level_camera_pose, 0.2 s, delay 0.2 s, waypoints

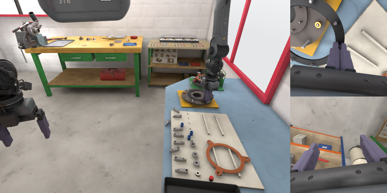R -362 354 352, 0 100 0, 95 0 30, 94. L 367 508 815, -1 100 0, 31 0 -95, 6. Base. Camera 613, -1 52 86, 100 1 0
R409588338500600500595500530094 L592627454499600500531500405006 B500500500

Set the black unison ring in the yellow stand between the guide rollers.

R410588338 L588627460500600501505501400000
